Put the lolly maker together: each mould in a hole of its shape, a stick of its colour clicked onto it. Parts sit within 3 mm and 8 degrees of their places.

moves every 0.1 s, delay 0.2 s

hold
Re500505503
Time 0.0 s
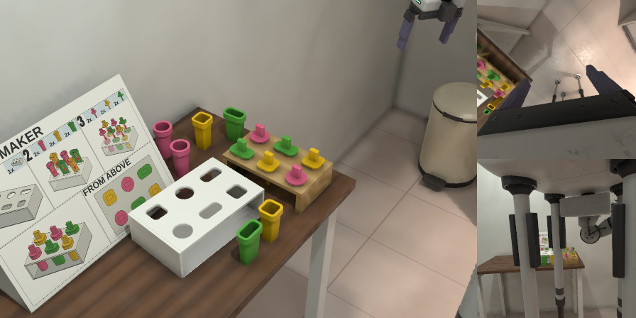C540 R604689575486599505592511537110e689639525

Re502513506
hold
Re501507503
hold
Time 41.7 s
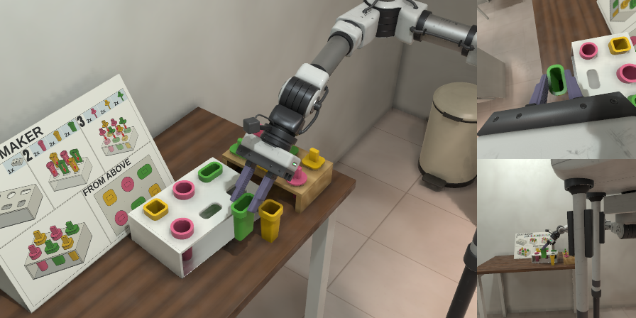C540 R495709473452569446425500566032e579666576

R470496523500503500500
R478503516
R487505510
R494504504500501501500
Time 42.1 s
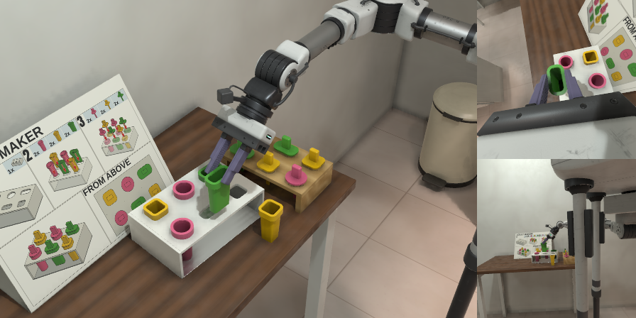C540 R483705482450569448428500569032e578667575

R499502501
hold
hold
hold
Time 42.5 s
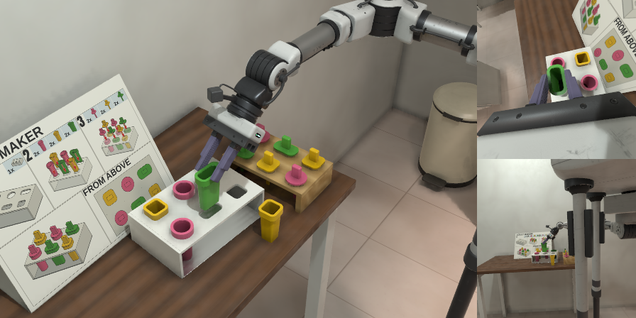C540 R481706483449569448428500570032e578667575

R500504500499500499500
R500510501499500498500
R500519501499500498500
R500527501
R500532500
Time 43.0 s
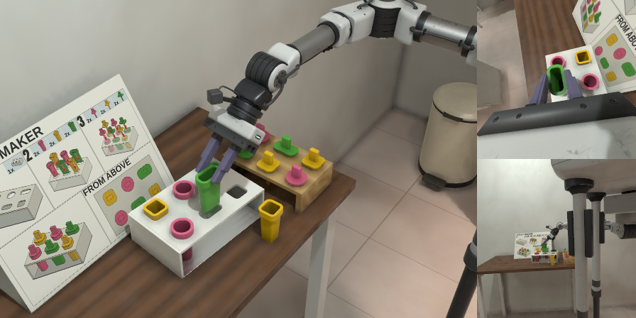C540 R481709483450569447428502570032e578670575

R500534500
R500529500
R500522500
R500515500
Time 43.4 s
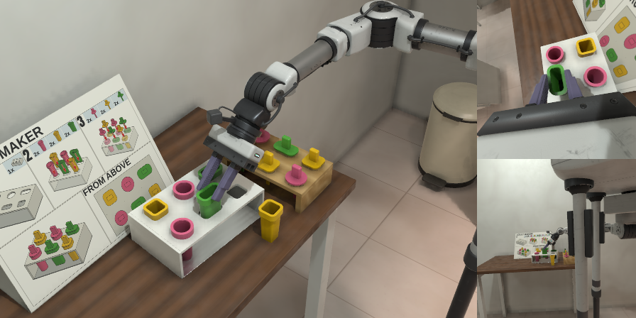C540 R482725483451569447428503570032e578677575

R501510500
R501505500
R500501500500500500515
hold
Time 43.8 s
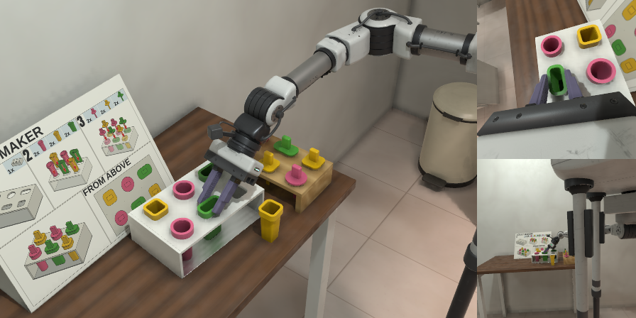C540 R482729483451569447429502570032e578680574

R500500500
hold
hold
hold
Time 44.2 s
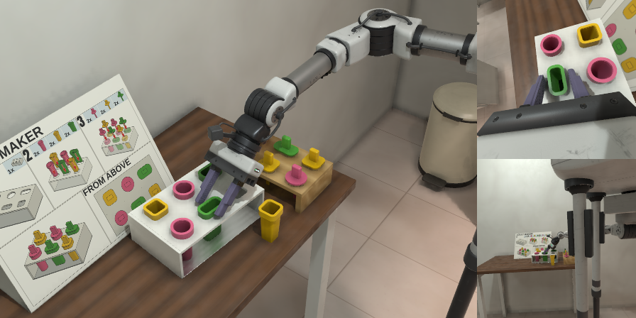C540 R482729483451569447429502570047e578680574

R501495501
R503491502500500500515
R508487504
R515486504500499500500
R526491503500498500500
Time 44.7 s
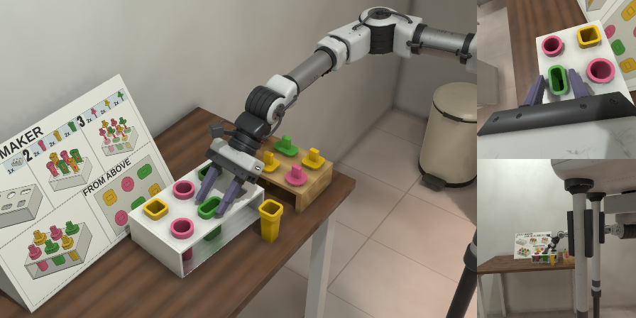C540 R483727484451569447428502570047e579678576

R537498502501496500500
R543501502501495500500
R545501501501494500500
R542501501501495500500e517493518
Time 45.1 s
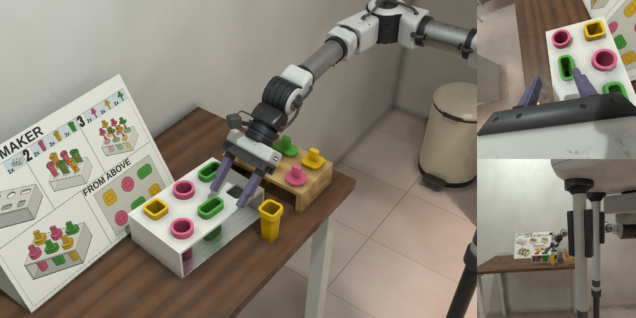C540 R498724485453569445425501566062e586675585

R535501501500496500500
R525501501500497499500
R515501500
R507500500
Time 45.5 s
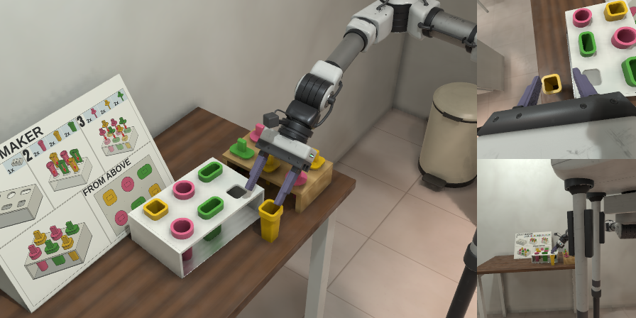C540 R512724486456569443422501562062e593673591

hold
R500500500
hold
hold
